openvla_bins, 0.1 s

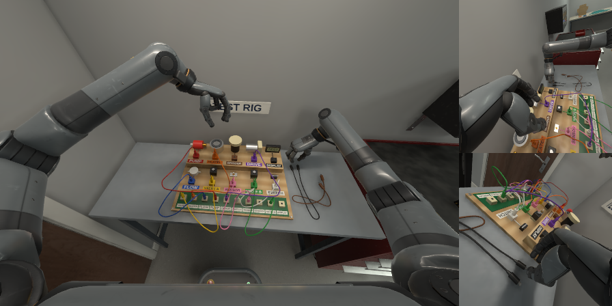R 323 29 745, 0 66 75, -100 5 -4, 18, tips 17 30 122, 25 65 124, 6 65 124, -13 40 66. L -37 -110 511, 19 83 52, -81 44 -39, 36, tips 17 -20 124, 26 -73 125, 6 -73 124, -13 -41 67. Base. Head 0 49. Camera 643, 0 -66 -75

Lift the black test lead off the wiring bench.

126 135 132 128 128 128 25 129 132 126 128 126 127 128 126 126 128 128 126 128 128 128 128 128 128 96 128 128 128 128 128 128 128 128 128 128 128 128 128 128 128 128 128
